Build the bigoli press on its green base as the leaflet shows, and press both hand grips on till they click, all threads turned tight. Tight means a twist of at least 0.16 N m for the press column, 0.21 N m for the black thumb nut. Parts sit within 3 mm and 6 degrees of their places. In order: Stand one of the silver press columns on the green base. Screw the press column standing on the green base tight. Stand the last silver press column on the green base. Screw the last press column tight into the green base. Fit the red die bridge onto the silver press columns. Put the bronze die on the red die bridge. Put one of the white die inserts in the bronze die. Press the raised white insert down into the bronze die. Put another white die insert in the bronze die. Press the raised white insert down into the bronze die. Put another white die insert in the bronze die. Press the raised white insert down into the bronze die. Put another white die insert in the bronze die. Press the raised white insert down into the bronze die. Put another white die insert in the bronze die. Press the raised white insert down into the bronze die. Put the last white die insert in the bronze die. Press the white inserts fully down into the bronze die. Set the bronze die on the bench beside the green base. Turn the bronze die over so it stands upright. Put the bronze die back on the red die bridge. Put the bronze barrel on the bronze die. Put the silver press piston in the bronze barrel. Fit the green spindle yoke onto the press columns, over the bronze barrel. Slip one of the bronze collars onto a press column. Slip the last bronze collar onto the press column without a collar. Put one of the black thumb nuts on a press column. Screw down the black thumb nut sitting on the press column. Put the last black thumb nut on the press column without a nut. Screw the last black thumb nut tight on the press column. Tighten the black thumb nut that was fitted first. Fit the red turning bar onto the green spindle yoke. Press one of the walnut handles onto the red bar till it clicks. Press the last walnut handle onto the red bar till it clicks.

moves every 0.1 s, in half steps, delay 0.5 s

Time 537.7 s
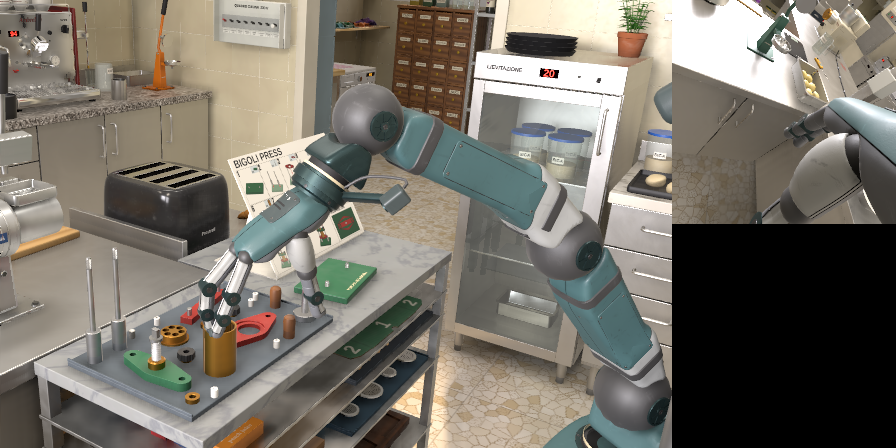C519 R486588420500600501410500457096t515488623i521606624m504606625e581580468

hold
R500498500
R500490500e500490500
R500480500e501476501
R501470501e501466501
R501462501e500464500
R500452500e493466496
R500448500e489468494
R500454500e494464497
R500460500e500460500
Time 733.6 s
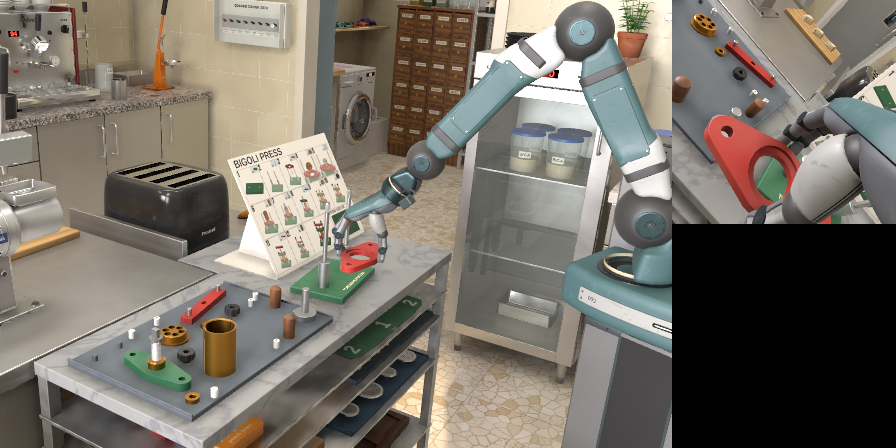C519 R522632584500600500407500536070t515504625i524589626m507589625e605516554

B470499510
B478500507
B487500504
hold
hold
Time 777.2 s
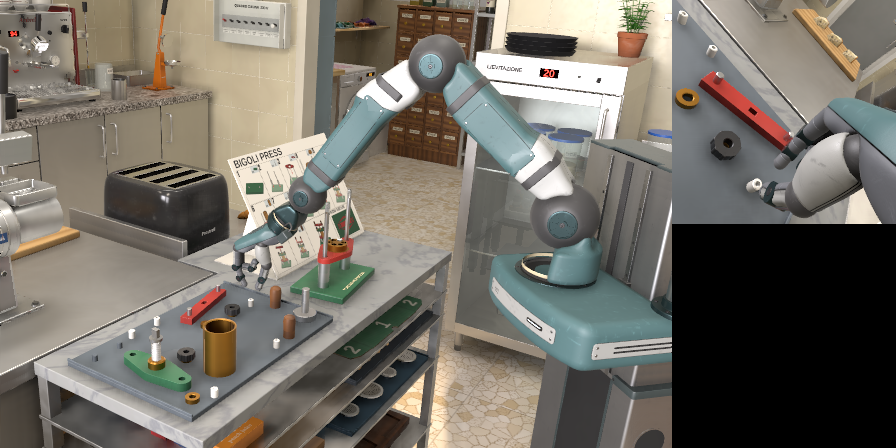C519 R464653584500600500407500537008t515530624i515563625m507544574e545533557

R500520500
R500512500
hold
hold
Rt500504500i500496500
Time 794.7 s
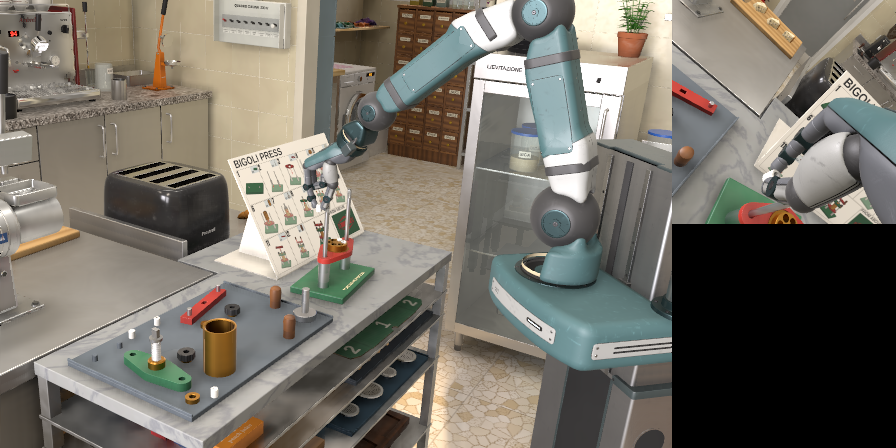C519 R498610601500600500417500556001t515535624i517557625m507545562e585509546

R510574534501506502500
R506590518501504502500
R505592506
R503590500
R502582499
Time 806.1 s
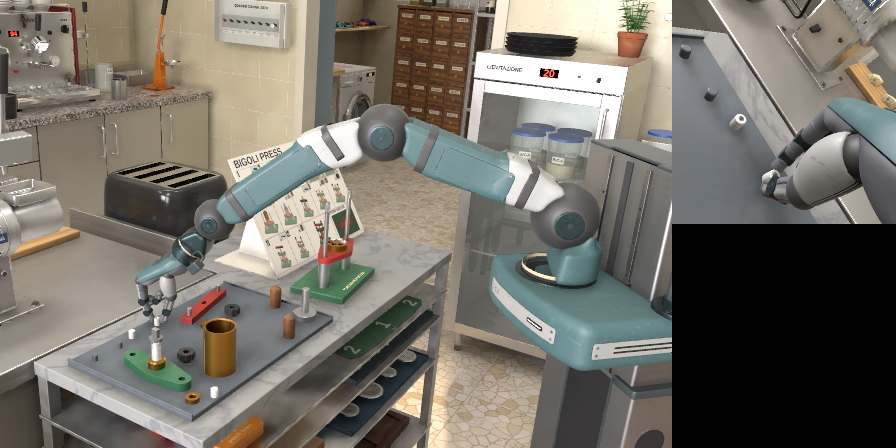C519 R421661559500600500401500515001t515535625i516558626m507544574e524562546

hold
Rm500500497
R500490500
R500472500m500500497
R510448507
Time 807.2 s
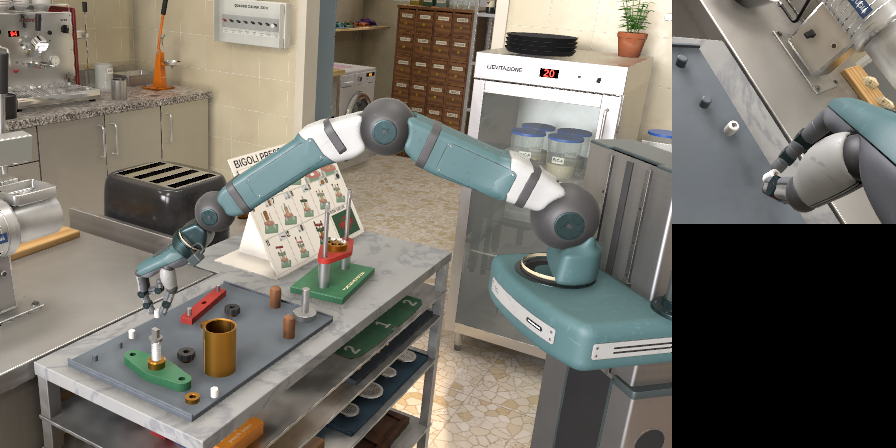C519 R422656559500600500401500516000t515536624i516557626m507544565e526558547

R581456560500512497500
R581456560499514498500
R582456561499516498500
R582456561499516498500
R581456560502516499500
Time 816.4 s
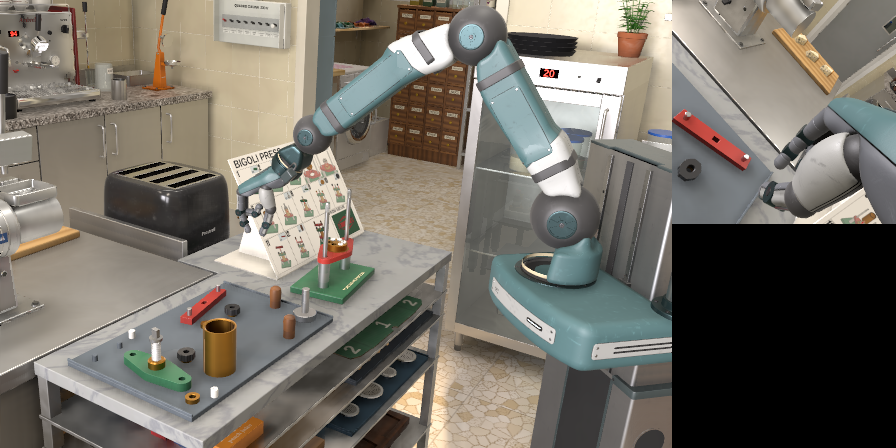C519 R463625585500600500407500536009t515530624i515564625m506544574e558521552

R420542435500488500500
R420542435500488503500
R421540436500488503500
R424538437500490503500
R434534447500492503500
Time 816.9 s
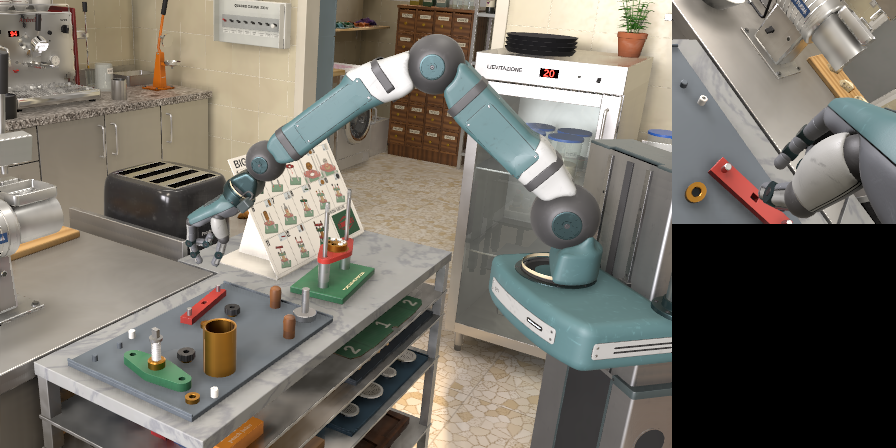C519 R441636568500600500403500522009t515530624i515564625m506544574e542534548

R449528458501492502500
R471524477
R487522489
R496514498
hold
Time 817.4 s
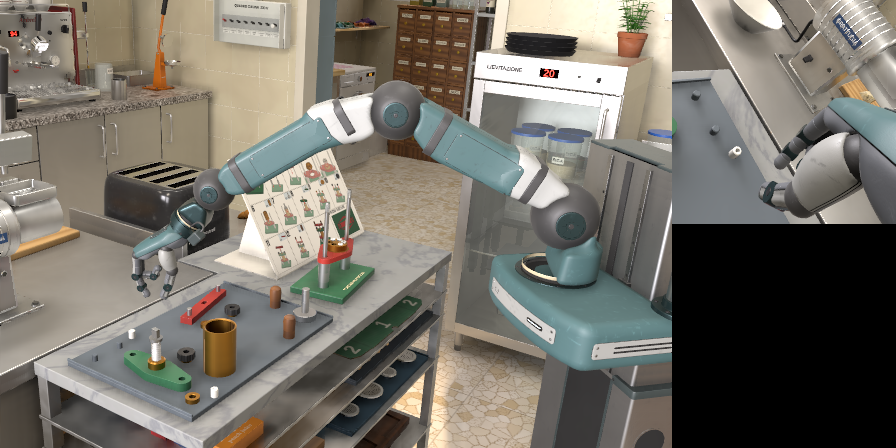C519 R420646551501600500401501511009t515530624i515564625m506544574e527554543

hold
hold
R500510500500500500500
R500522500
R500530500
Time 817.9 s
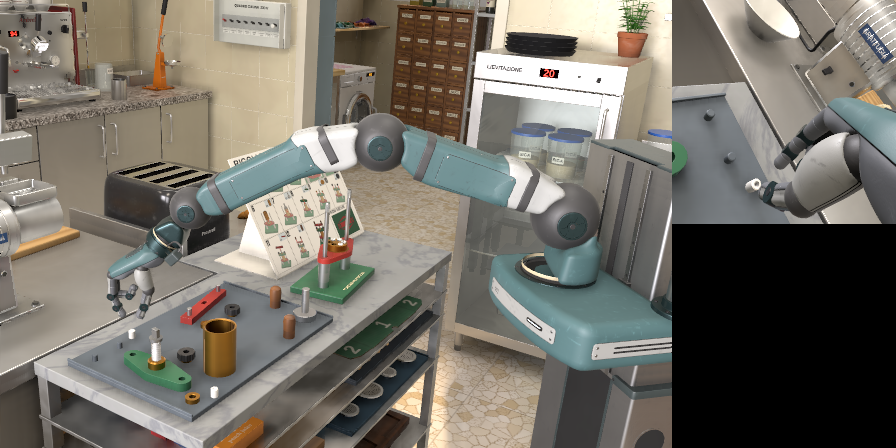C519 R412653545500600500400500507009t515530624i515564625m506544574e522565540

R500532500
R500528500
R500520500
R500510500
hold
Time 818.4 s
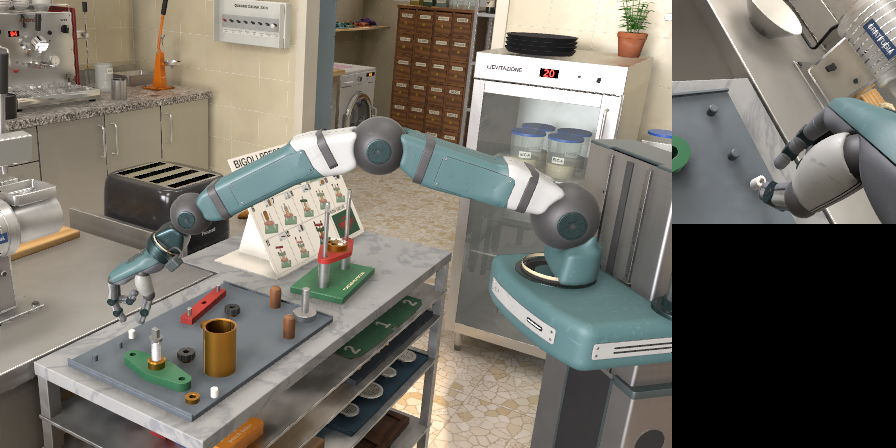C519 R412656545500600500400500507009t515530624i515564625m506544574e522567540

hold
Rt500504500i501496500
hold
Rt500504500i501496500
Rt500504500i500496500
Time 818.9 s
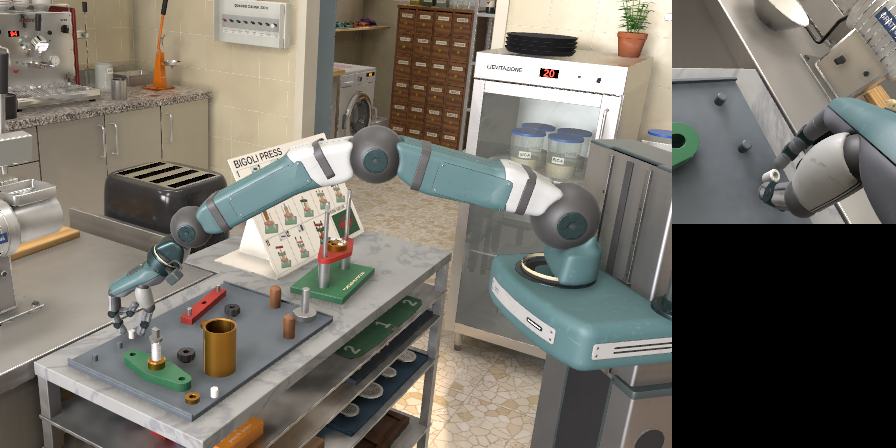C519 R412661545500600500400500507009t515530624i515564625m506544574e521571540

Rt500504500i500496500
Rt499500500i500499500
Rt500504498i500496498m500500499
Rt500509497i501491497m500500497
Rt502513496i502488496
Rt501512496m500500497
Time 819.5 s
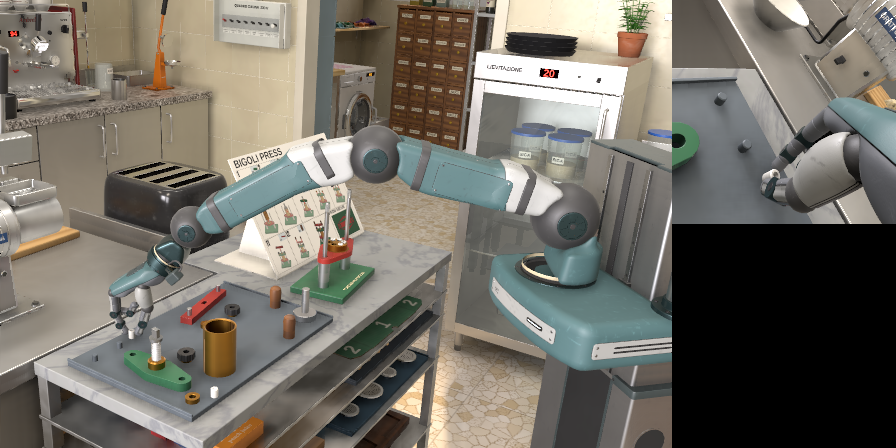C519 R412661545500600500400500507002t516534624i516559626m506544574e521571540

Rt501512496i502488496m500500497
Rm500500497
Rm500500497
R500498500m500500497
R501486502
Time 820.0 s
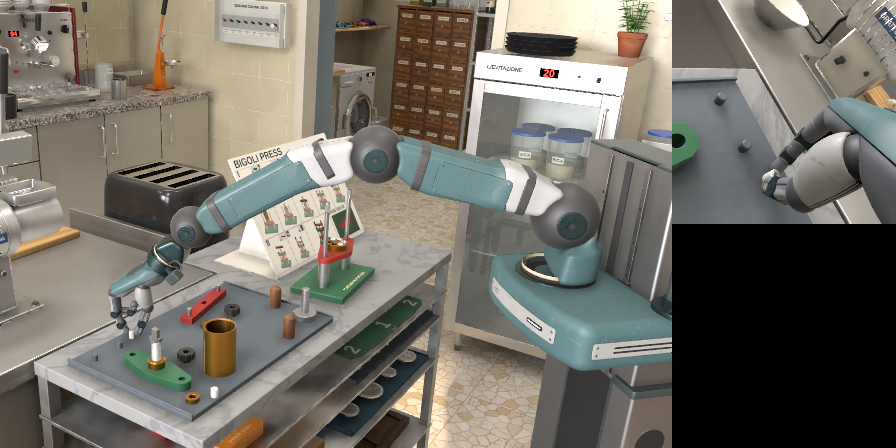C519 R412661545500600500400500507000t515536624i516557625m506544572e521571540

R505472504t502512496m500500497
R520468517500502500500
R538468532500506500500m500500497
R554466547500508500500
R567460557500510500500
R572456564499512498500
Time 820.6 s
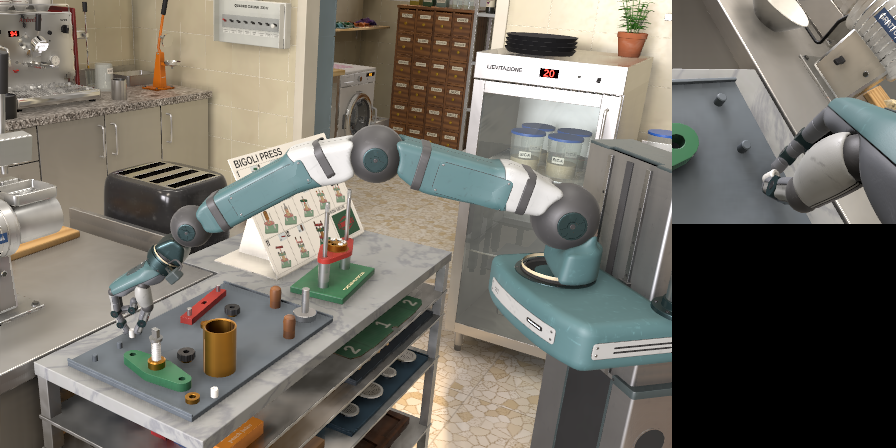C519 R412660545500600500400500507000t515536624i516557625m506544567e521570540

R573456565499512498500
R573458565500512497500
R573458565500512497500
R573456565500514500500
R573456565500514500500
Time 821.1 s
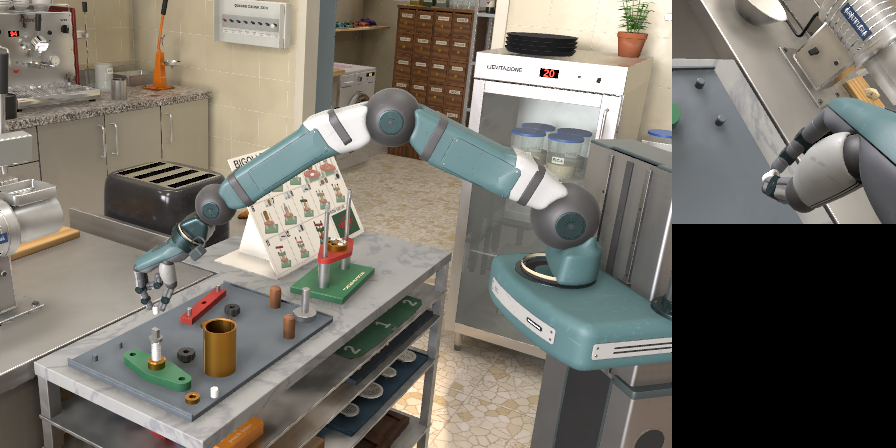C519 R424651554499600500401499513000t515536624i516557625m506544564e528553544

R573458565500514497500
R573458565500514497500
R571458567499516498500
R573456568500516500500
R574456567500516500500
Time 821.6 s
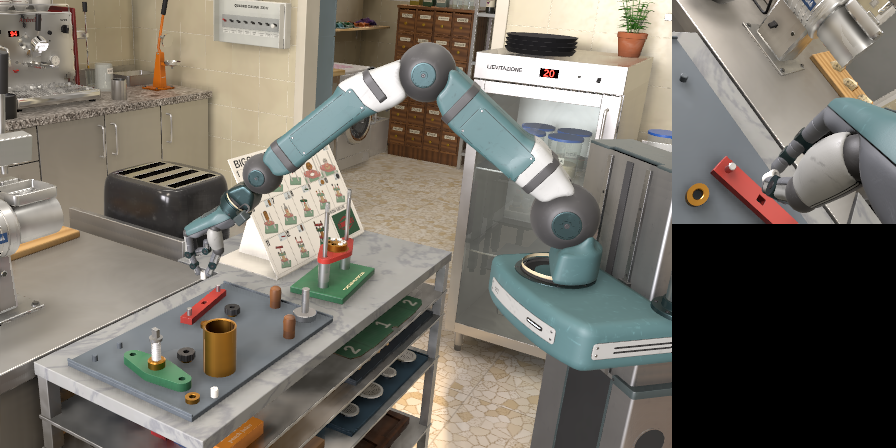C519 R444639572499600500403499525000t515536624i516557625m506544564e542534550

R574458567500516497500
R574458567500518497500
R574458567499518498500
R574456567500518500500
R574456567500518500500
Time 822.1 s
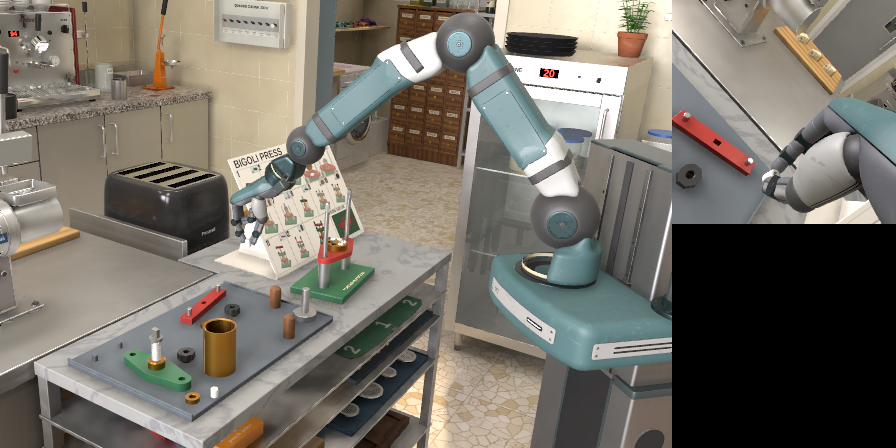C519 R464627589499600500408499539000t515536624i516557625m506544564e557522554

R575460569500520500500
R574468567499520498500
R568494562500518497500
R556524553502514499500
R539558536502510499500
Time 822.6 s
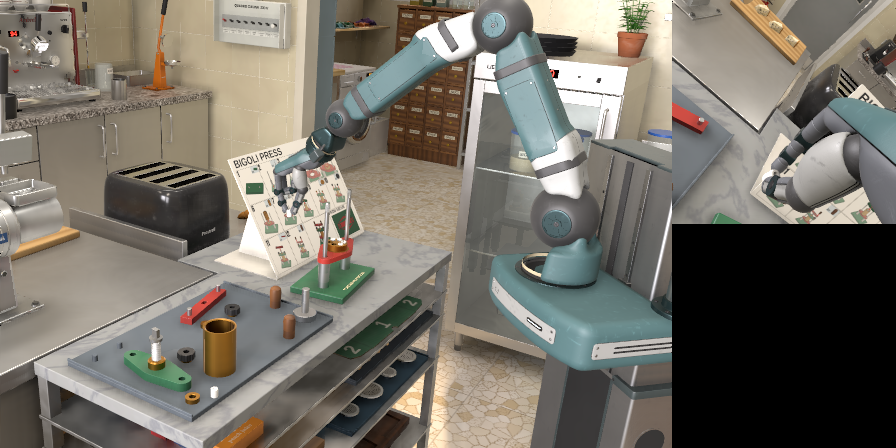C519 R484616606499600500416500554000t515536624i516557625m506544564e572515554

R523584521500506500500
R510592510
R504586505
R501564502
R502542499
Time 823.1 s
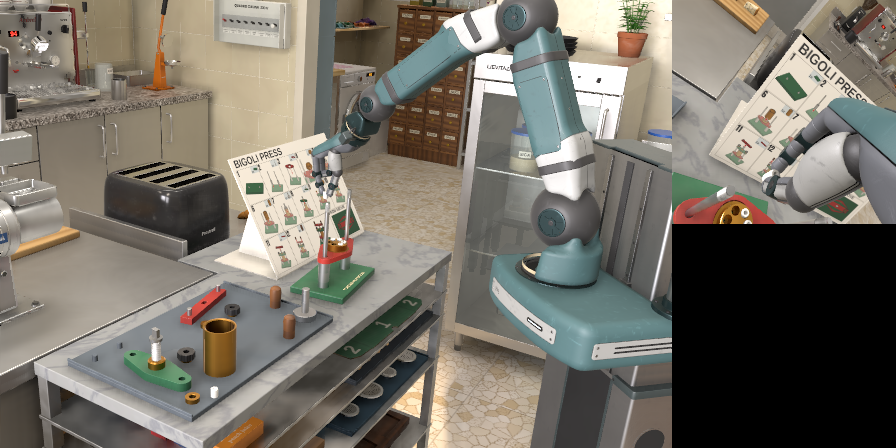C519 R502612622500600500426500568000t515536624i516557625m506544564e581512555

R502520499
hold
hold
hold
hold
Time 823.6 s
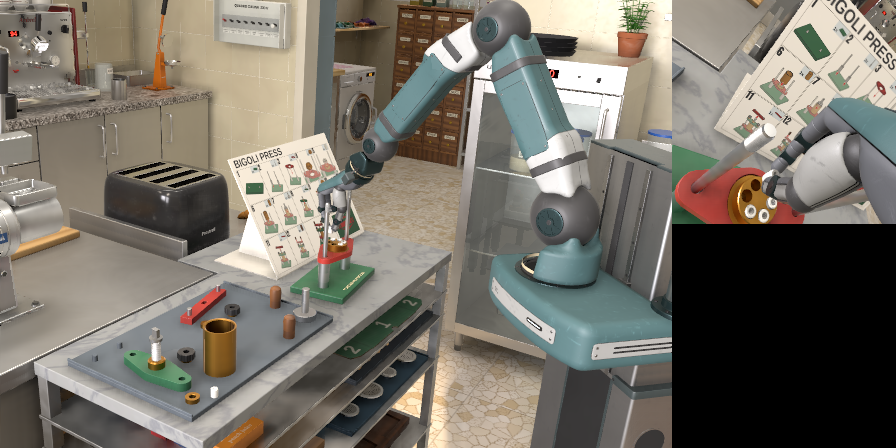C519 R504634624500600500428500570000t515536624i516557625m506544564e572518564

R498506501
R498512501
R498514501
R500512500
R500510500
R500512500
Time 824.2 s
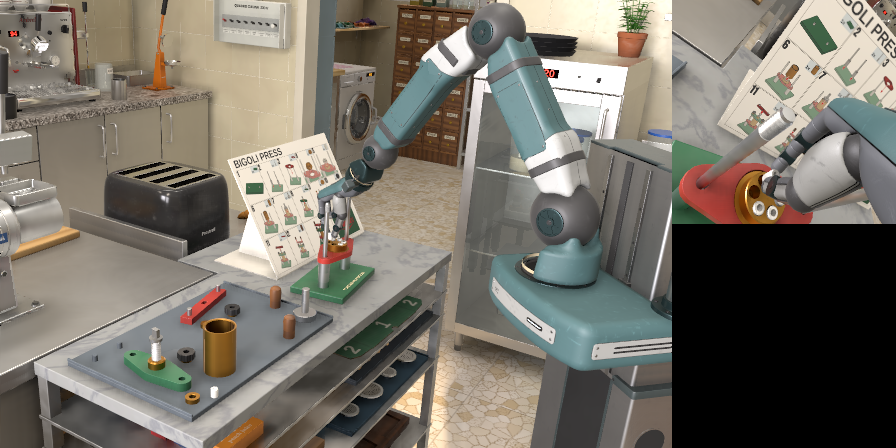C519 R505636624500600500428500570000t515536624i516557625m506544564e571519565

R500512500
hold
hold
R502508499t501506499i501494498
R502506499t500499500i500499500
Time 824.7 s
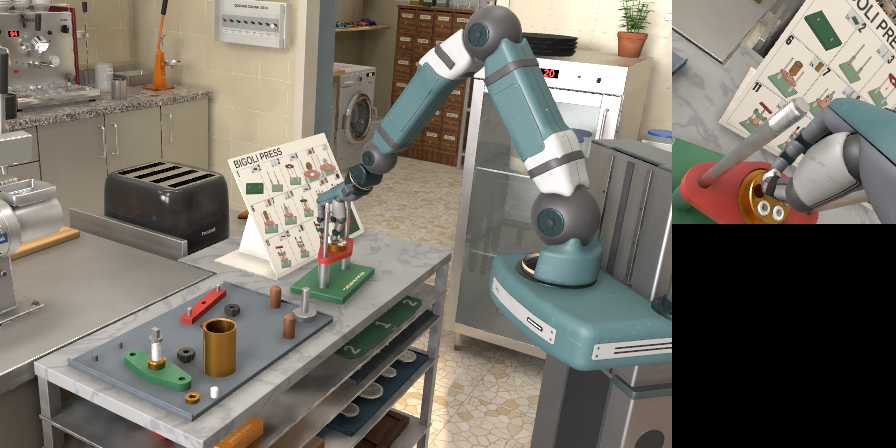C519 R504639625499600500428499570000t515536624i516557625m506544564e570520567

R500502500t500498500i500502500
R500498500t500496500i500504500
R502490499
R502484499
R501484502i499502500m500500502
R501486502t500499500m500499507
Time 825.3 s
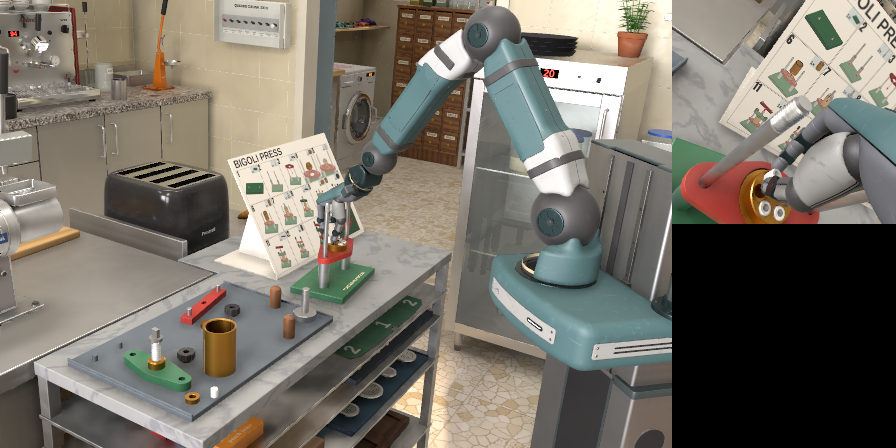C519 R504639625500600500428500570001t515535624i516558626m506544564e569520567

hold
Rm500500504
Rt500504500i501495500m500500505
hold
Ri501495500
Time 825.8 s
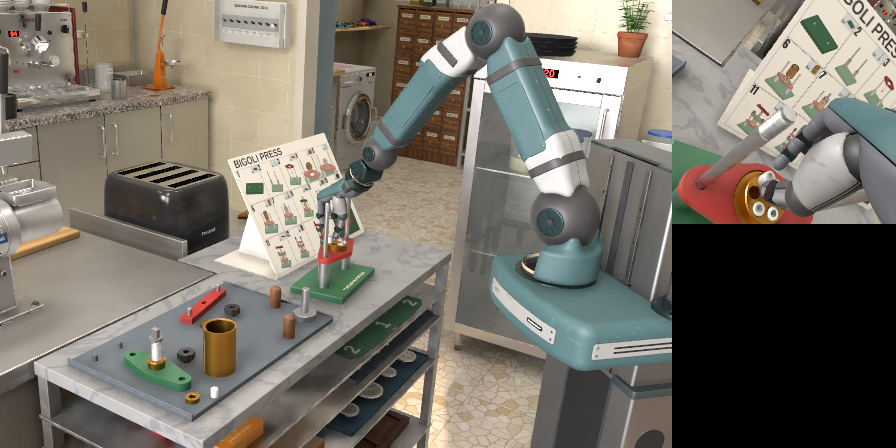C519 R504636625500600500428500570006t515532624i516562625m506544565e571519566

Rt500503500i500495500
Rt500503500i500495500
Rt500503500i500495500
Rt500503500i501495499
Rt500503500
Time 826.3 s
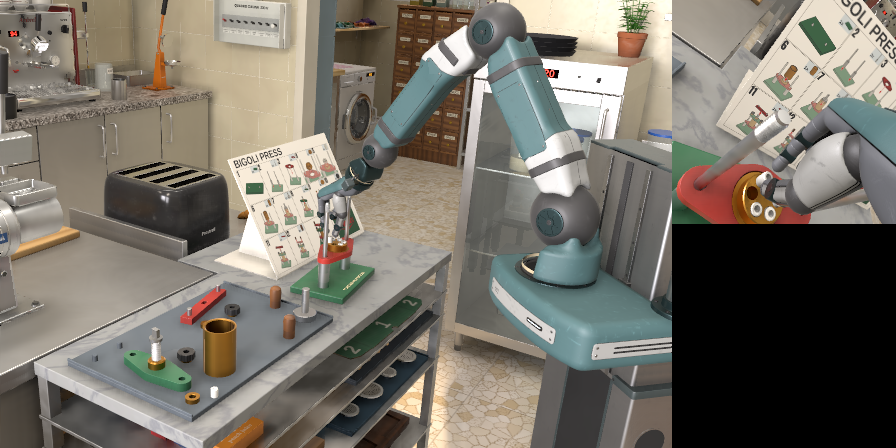C519 R505636625500600500428500570002t515534624i516559626m506543574e571519565

Rt499504500i500498500
R500504500t500504500
R500510500t500503500
R502516499t501505499i501494498m500500499
R503518498t501509497i502490497m500500497
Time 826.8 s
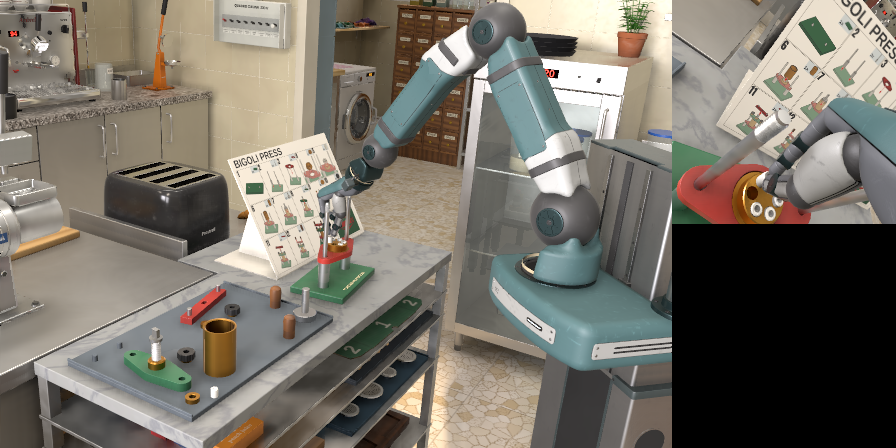C519 R505636625500600500428500570000t515538624i517552625m506543574e571519565

R505524496
R504528495499500498500m500500497
R504534495i501491497m500500497
R503538498
R505542496t501507498i501492498m500500497
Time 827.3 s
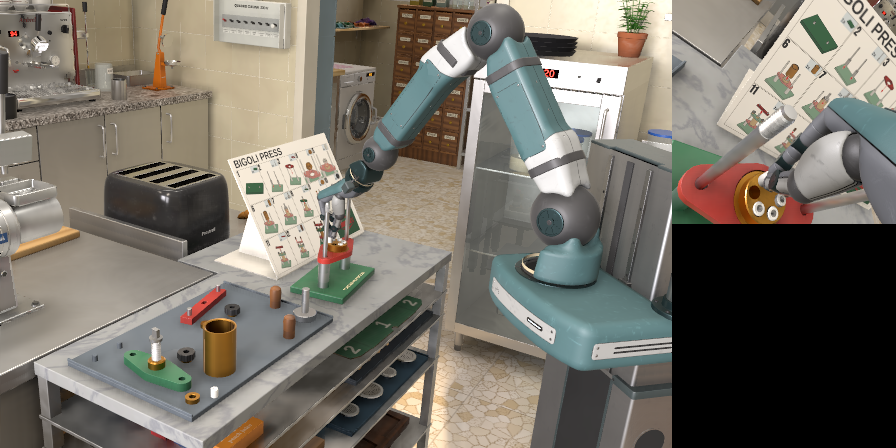C519 R505637625499600501428499570000t515540625i517552626m506543573e571519566

R505544496
hold
Rm500501498
hold
hold
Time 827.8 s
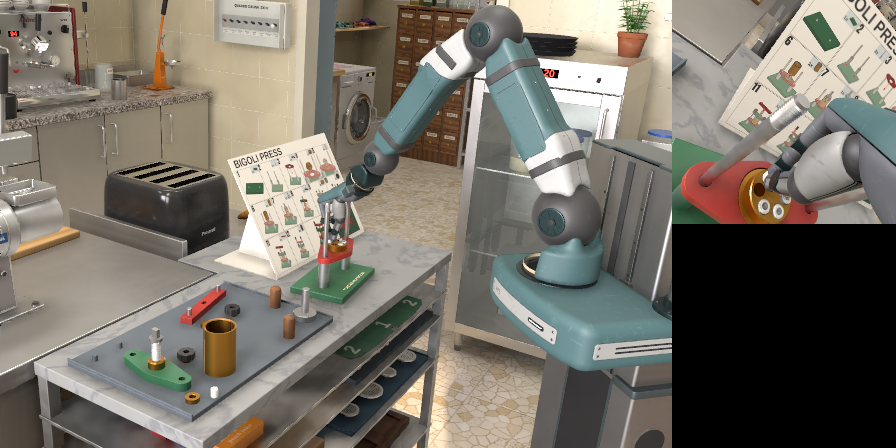C519 R505639624499600501428498570000t515540624i517551625m506543569e570520567

R503530498
R502520499
R500510500
R498498501
R498482501
R500462500t500505499i500498500
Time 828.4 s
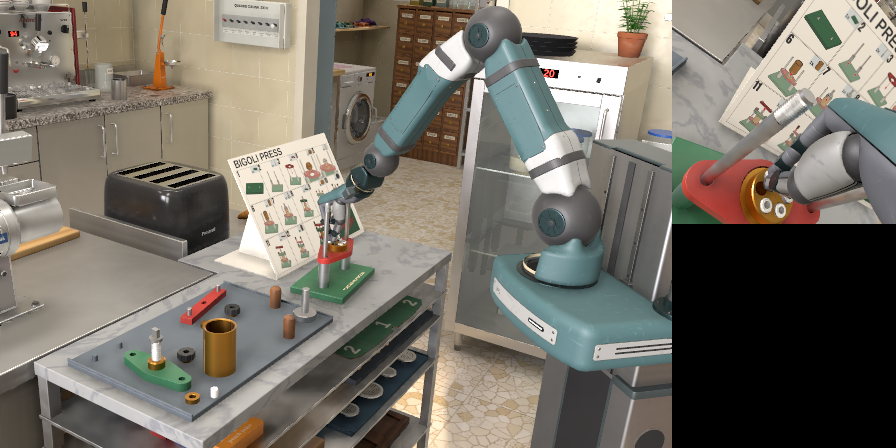C519 R505639624499600501428498570000t515540624i517550625m506544566e569521567

R500434500m500500503
R500412500t501509498i501494498m500499504
R500400497t501511497i501491497m500500501
R497400492500498500500t501510497m500500498
R489412476500494500500t501504498i501496498m500500499
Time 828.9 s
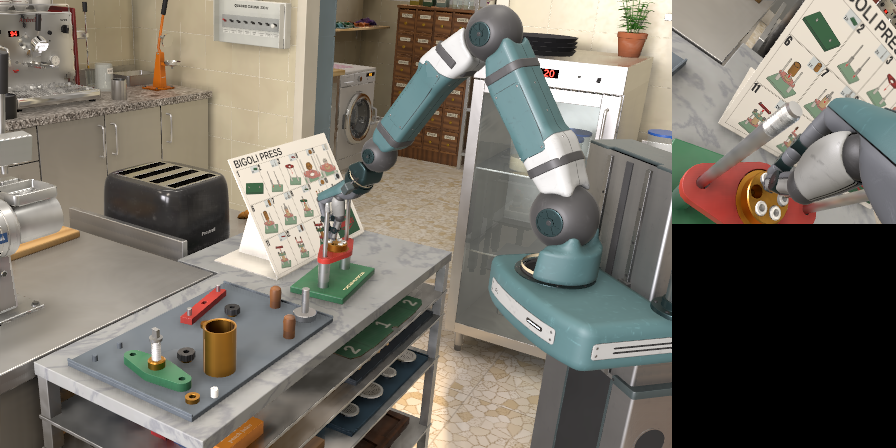C519 R504637625500600500428500570000t515539625i517549625m506544566e570520566

R484432455499490498500t501495499i499505500m500500504
R475466432499486498500t501490500i499512500m500500506
R466496413500482500500t500491500i498513500m500500506
R463518403500478500500t500493500i499510499
R462530401500478500500
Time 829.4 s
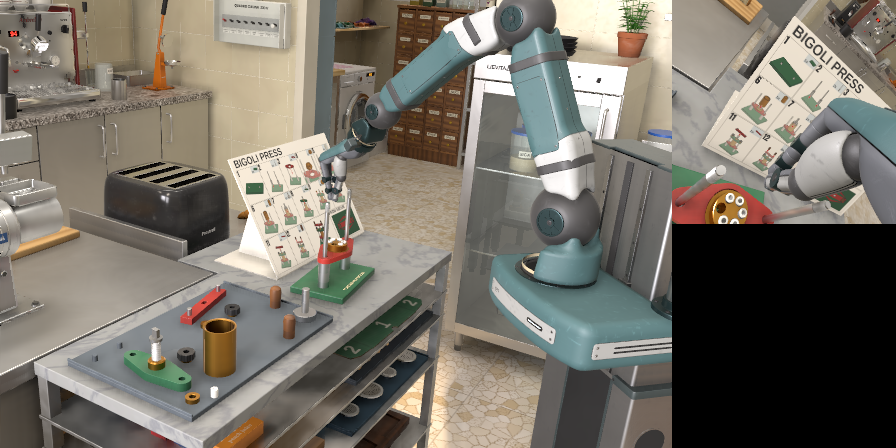C519 R504612623500600500427499569000t514541625i517551626m506544567e580512556

R462534401498478501500
R462534401498478501500
R461532400500476500500
R463532398500476500500
R463534398497478500500
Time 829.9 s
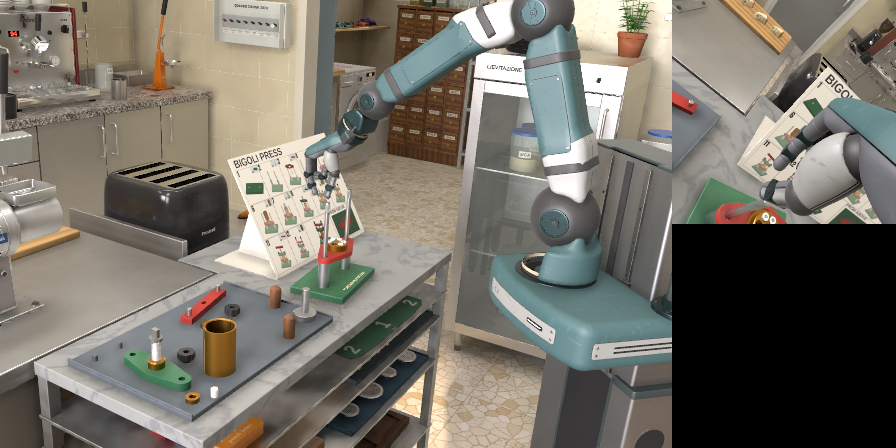C519 R497608603500600500417500556007t515531625i515562625m507544574e585509547

R463534398498478501500
R463532398498476501500
R464532400500476500500
R463532398498478501500
R463532398498478501500
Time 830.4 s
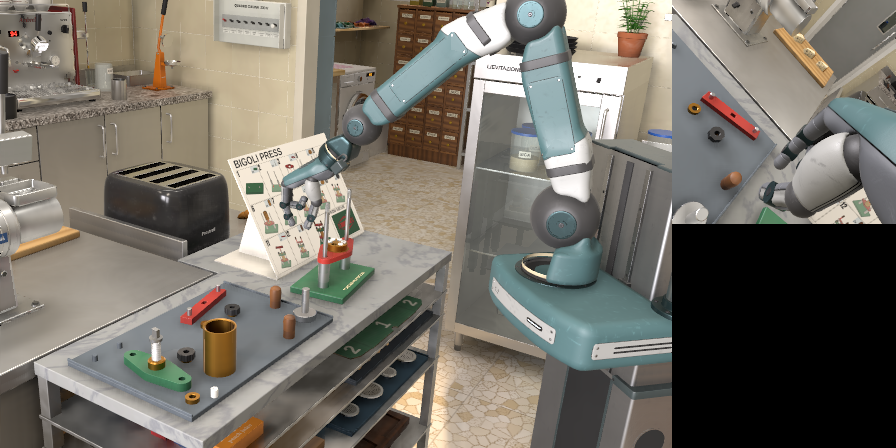C519 R487617577500600501407500537009t515530624i515563625m507544574e581510544

R463534398500478500500
R463534398500478500500
R464532400498480501500
R464532400498480501500
R465532399498480501500
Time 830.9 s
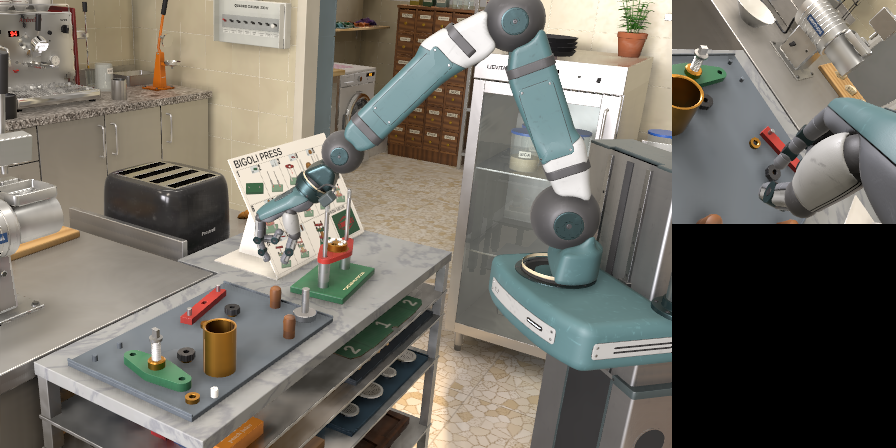C519 R477626551500600500401500516009t515530624i515563625m507544574e572513540

R467532400500480500500
R467534400500482500500
R467538405498484501500
R473550423498488501500
R482560446498492501500
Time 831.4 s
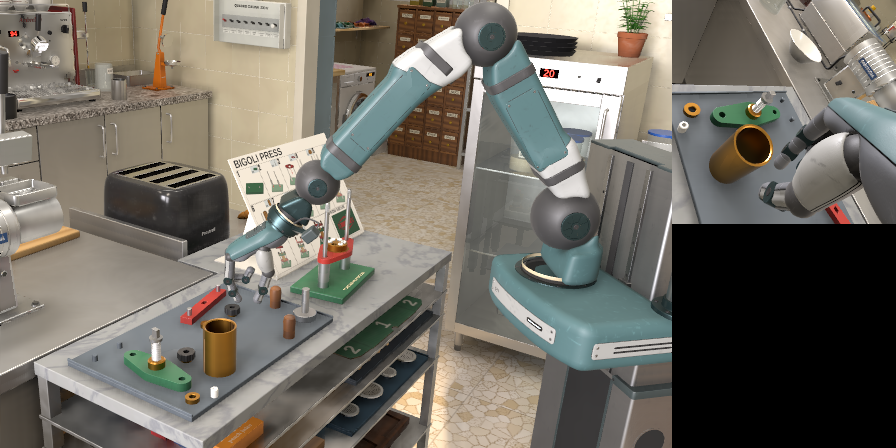C519 R468634525500600500400500496009t515530624i515563625m507544574e559518533

R491554472
R497538490500498500500
R500518497
hold
hold
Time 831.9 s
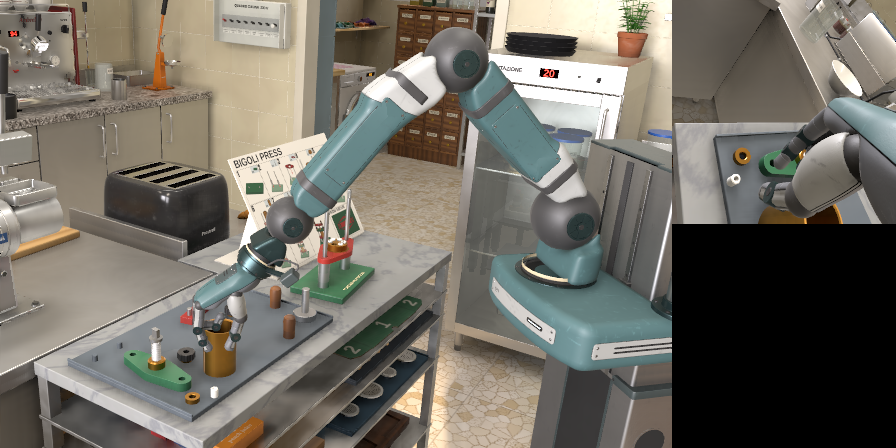C519 R459646502501600500402501481009t515530624i515563625m507544574e547528524

R501500502
hold
hold
R500510500
R502522499
R502530499
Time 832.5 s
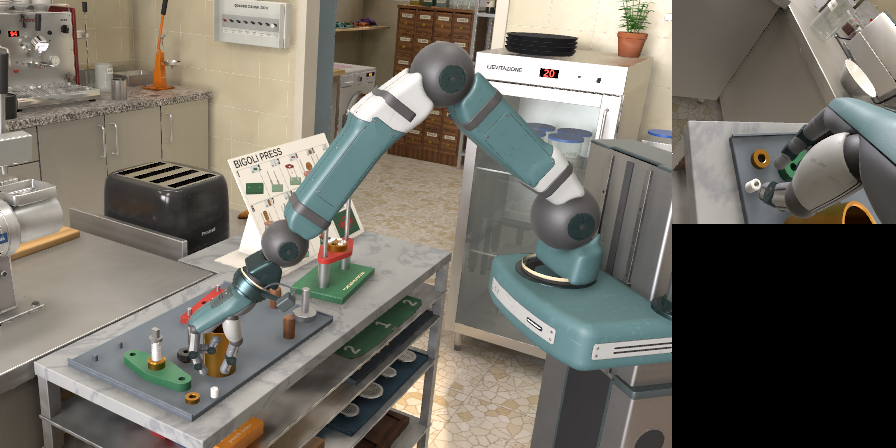C519 R459653499501600500402500479009t515530624i515563625m507544574e542533521

R499532498
R500530500
R500520500
R500510500
hold
hold
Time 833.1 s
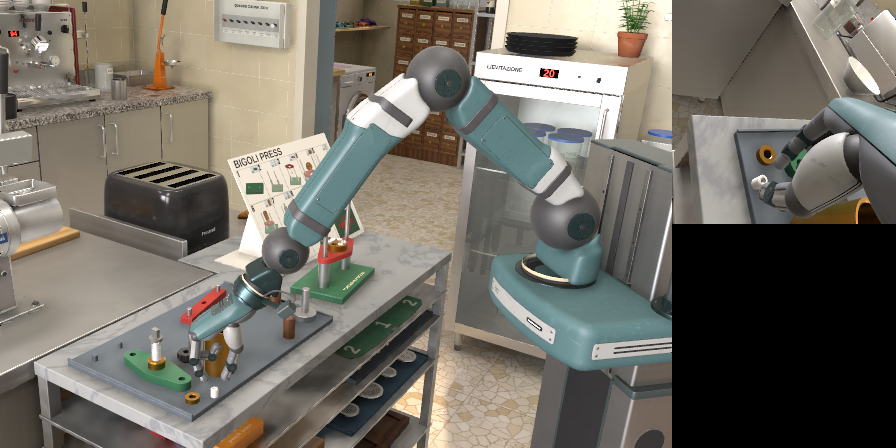C519 R459657499501600500402501479009t515530624i515563625m507544574e540536521

Rt500505500i500496500
hold
Rt500505500i500496500
Rt500505500i500496500
Ri501495500
Rt500503499i500497499
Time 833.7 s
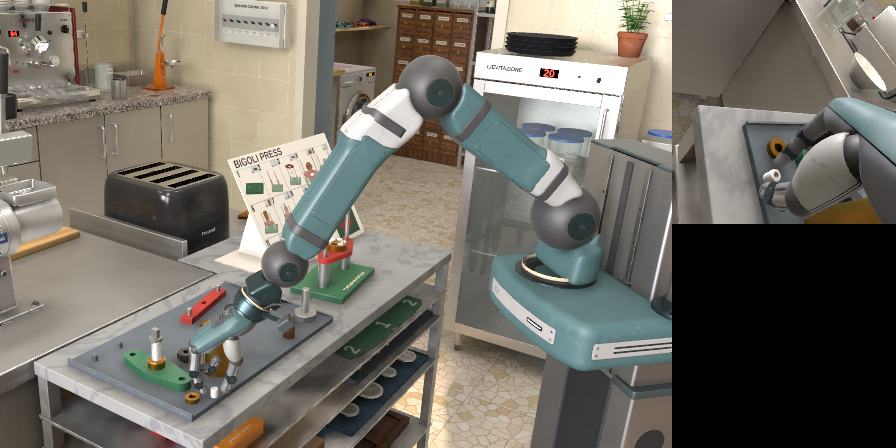C519 R459661499501600500402500479008t515530624i515563625m507544574e538538520

Rt501507497i501492497m500500498
Rt501512495i502488495m500500497
Rt501512496m500500497
Rt501513496i502488496m500500497
Rm500500497
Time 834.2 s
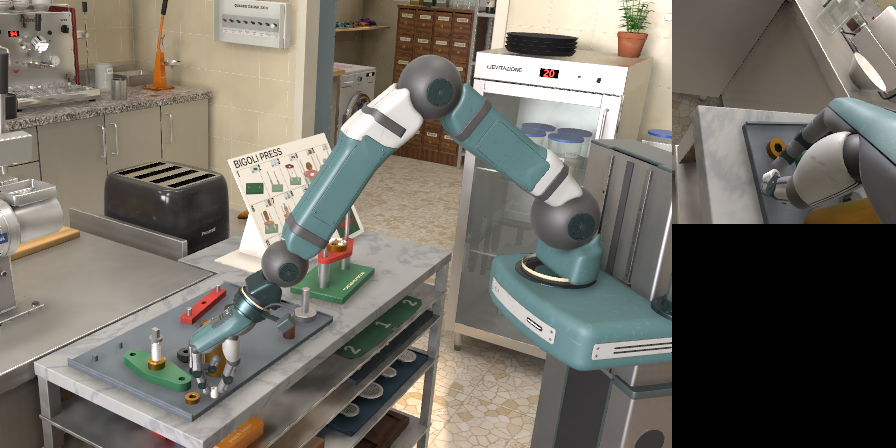C519 R459661499500600500402500479001t515535625i516559626m507544574e538538520

Rm500500497
hold
R500498500m500500497
R500482500
R501460502
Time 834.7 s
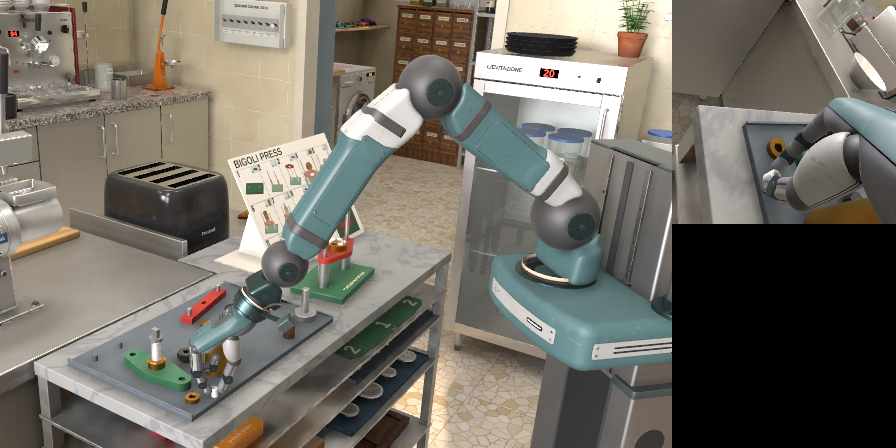C519 R459661499501600500402500479000t515536624i516558625m507544570e538538520

R506434511m500500497
R511416524501504502500
R517414547500508500500
R526426565500512500500m500501498
R530444582500516500500
R535458591502518499500
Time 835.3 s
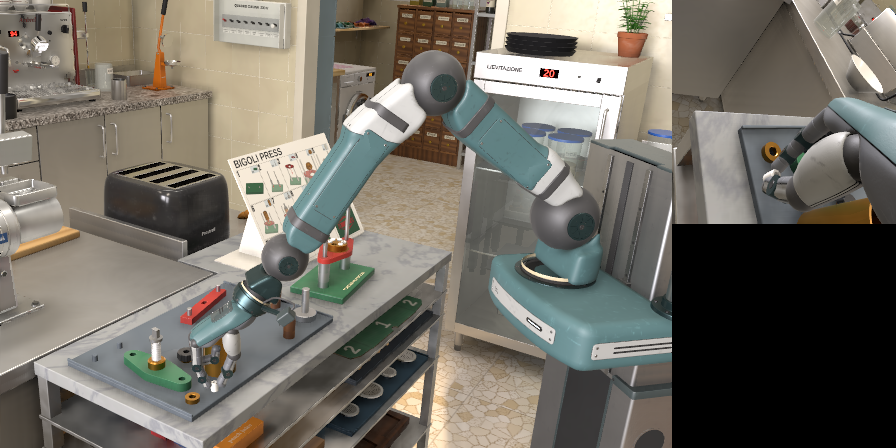C519 R459657499500600500402500479000t515536624i516558625m507544566e540536521

R536464596500518497500
R537468597502520499500
R537468602500520500500
R537468602502522499500
R536468600502522499500
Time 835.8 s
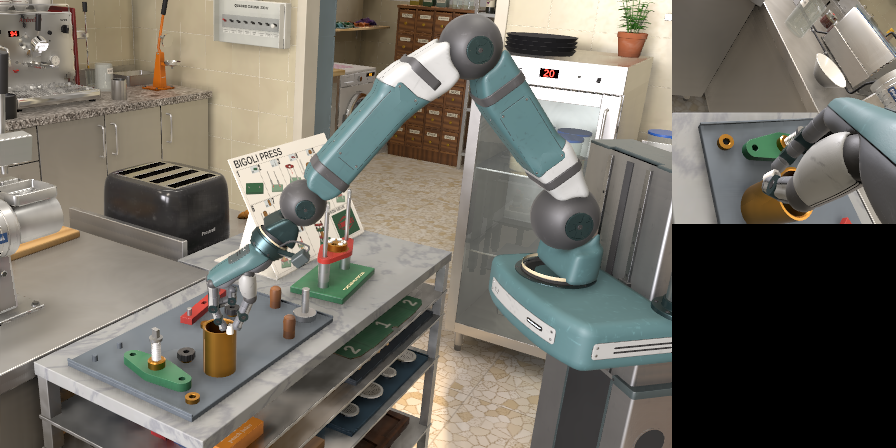C519 R464637513499600500401499488000t515536624i516558625m507545563e554522528

R536468600502522499500
R537468602502524499500
R539468603500524500500
R539468603502524499500
R539468603502524499500
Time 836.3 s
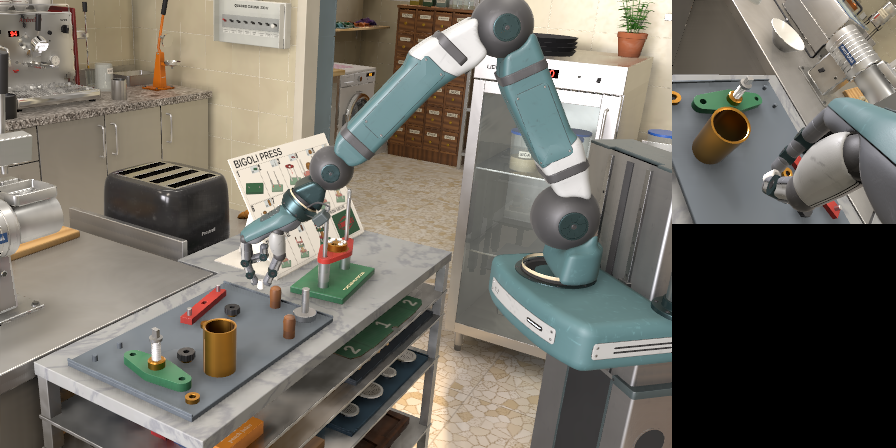C519 R475628539500600500400500507000t515536624i516558625m507545562e567514537

R539468603502524499500
R539466603502524499500
R539466603502524499500
R539468603500524500500
R539468603500524500500
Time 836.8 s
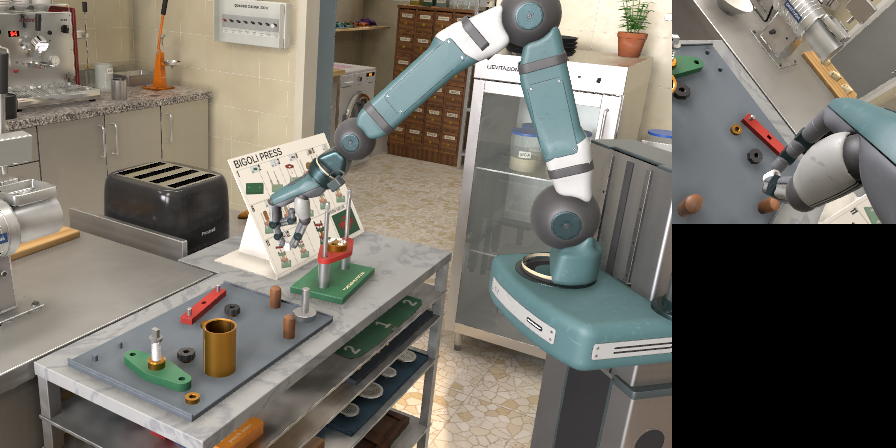C519 R485619564500600500404500528000t515536624i516558625m507545562e579510541

R539468603502524499500
R541474604502524499500
R542488601502522499500
R534520587502518499500
R524552567502514499500
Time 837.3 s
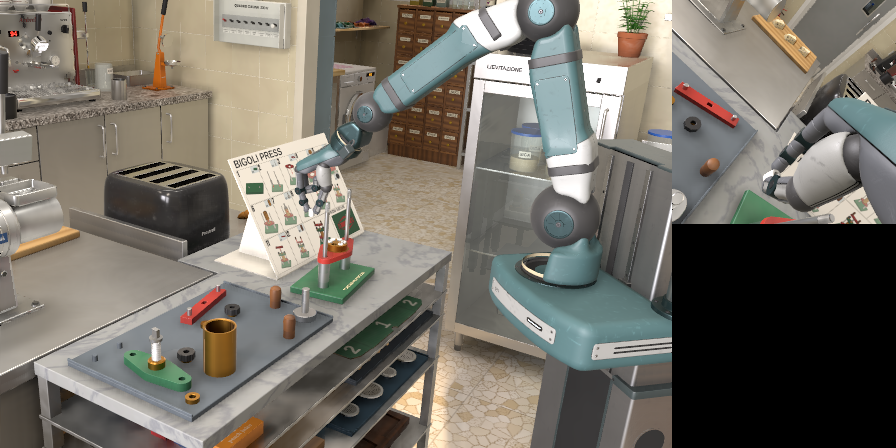C519 R495610591500600500413500549000t515536624i516558625m507545562e586509544

R515580541
R510596520501504502500
R505596506501502502500
R502588503
R501566502
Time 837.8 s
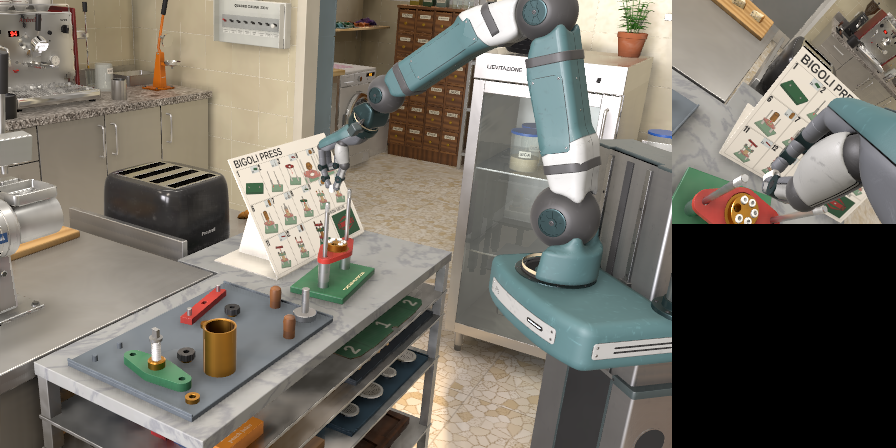C519 R505606616500600499425501566000t515536624i516558625m507545562e586509549

R502544499t502512496
R502520499
hold
R500500500
hold
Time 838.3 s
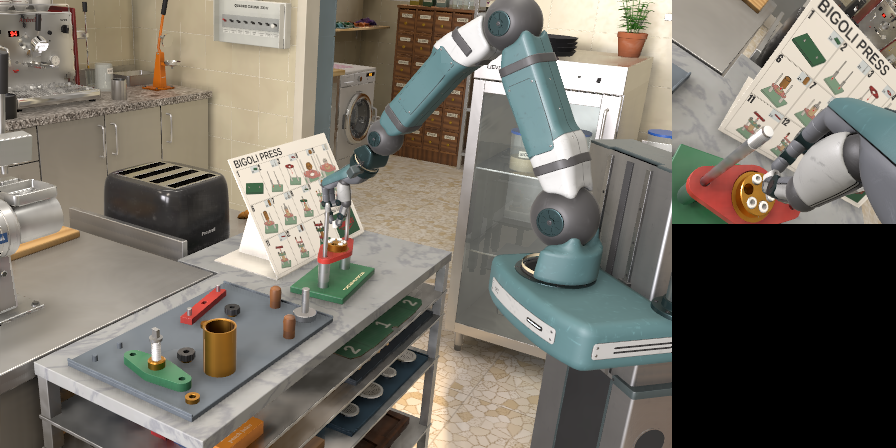C519 R506630621500600500428500569000t515536624i516558625m507545562e575515561

hold
R500506500
R498512501
R498514501
R500512500
R500510500
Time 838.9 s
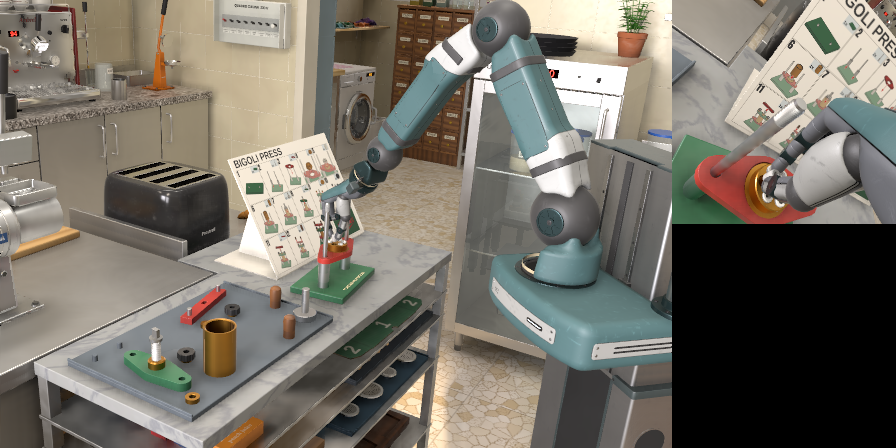C519 R507636621500600500428500569000t515536624i516558625m507545562e573518564

R502512499
hold
R502512499
hold
hold
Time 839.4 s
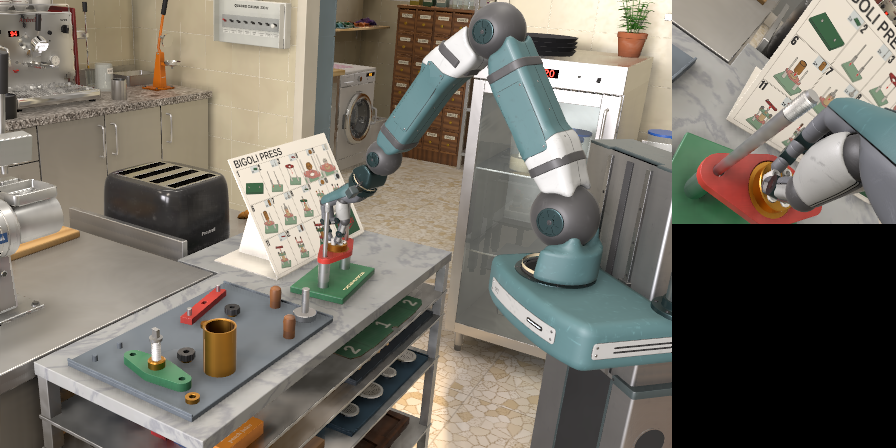C519 R506638621500600500428500569000t515536624i516558625m507545562e571519565

Rt501506498i501494498
R502510499t500499500i500499500
R502506499t500498500i500502500
R502502499t500497500i499505500
R502496499
R501488502t500498500
R501484502m500500502
R501486502t500499500i500501500m500497504
